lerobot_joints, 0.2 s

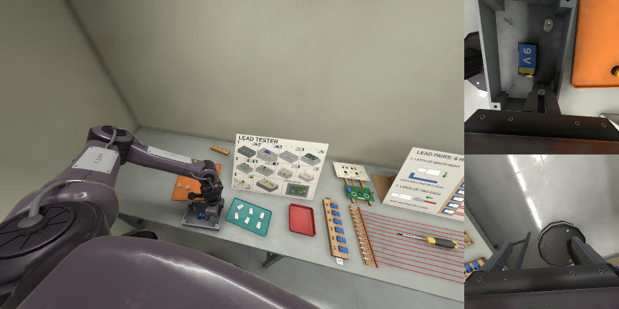R joints 65 130 -107 133 -52 -11 4, 136 -450 161, 0 0 -100, -99 12 0, 110. L joints 68 50 -112 104 -55 -23 65, 356 214 27, 0 0 -100, 97 26 0, 11. Torso joints 829. Base. Head 23 49. Camera 125 29 757, 61 26 -75, 39 -92 0
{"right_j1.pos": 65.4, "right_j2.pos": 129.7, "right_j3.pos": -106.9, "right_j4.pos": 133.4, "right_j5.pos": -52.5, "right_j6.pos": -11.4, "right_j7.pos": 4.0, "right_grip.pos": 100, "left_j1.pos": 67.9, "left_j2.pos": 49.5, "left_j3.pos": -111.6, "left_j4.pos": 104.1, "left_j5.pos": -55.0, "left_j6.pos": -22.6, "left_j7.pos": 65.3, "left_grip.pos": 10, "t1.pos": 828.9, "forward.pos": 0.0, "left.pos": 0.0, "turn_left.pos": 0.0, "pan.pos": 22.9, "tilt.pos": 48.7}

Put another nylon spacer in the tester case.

{"right_j1.pos": 65.4, "right_j2.pos": 129.7, "right_j3.pos": -106.8, "right_j4.pos": 133.4, "right_j5.pos": -52.5, "right_j6.pos": -11.4, "right_j7.pos": 4.0, "right_grip.pos": 100, "left_j1.pos": 67.9, "left_j2.pos": 49.5, "left_j3.pos": -111.6, "left_j4.pos": 103.9, "left_j5.pos": -55.0, "left_j6.pos": -22.5, "left_j7.pos": 65.2, "left_grip.pos": 24, "t1.pos": 828.9, "forward.pos": 0.1, "left.pos": -0.1, "turn_left.pos": 0.0, "pan.pos": 22.9, "tilt.pos": 48.7}
